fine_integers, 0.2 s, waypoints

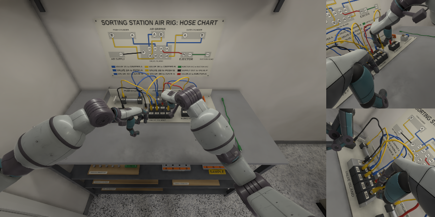R 682 -39 126, 34 -10 -94, 75 63 21, 0, tips 21 46 153, 33 71 155, 8 58 151. L 526 112 116, -7 -26 -96, -90 42 -5, 35, tips 23 -20 140, 23 -96 141, 9 -54 93. Base. Head 0 45. Camera 116 0 666, 71 0 -71, 0 -100 0
68211,-3908,12609,12113,25072,888,0,2100,4639,15265,3322,7120,15535,786,5835,15090,52575,11229,11562,15611,-24782,2814,3497,2277,-2004,13962,2304,-9647,14114,883,-5435,9254,0,0,0,-11,7846

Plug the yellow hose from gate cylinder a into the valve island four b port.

70630,-3966,11421,12056,25033,862,0,2944,6612,14555,3028,5228,14750,816,5613,14952,52610,11217,11545,15597,-24776,2811,3528,2223,-1951,13985,2300,-9736,14131,884,-5447,9252,10,0,0,-3,7845
